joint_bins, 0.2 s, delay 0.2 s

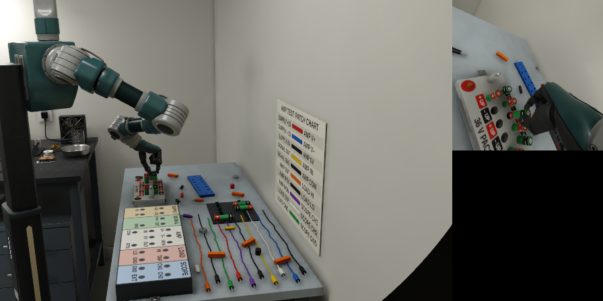R joints 57 33 -107 122 8 -97 95, 389 -58 97, 5 -24 -97, 100 2 5, 5, tips 16 33 124, 16 61 125, 7 44 65, -10 42 58, -21 41 52. Torso joints 891. Base. Camera -447 -1554 627, 61 75 -26, 78 -63 -1

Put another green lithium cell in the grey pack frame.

129 132 132 127 137 138 125 0 128 128 128 128 128 128 128 128 128 128 128 128 128 128 128 128 128 128 128
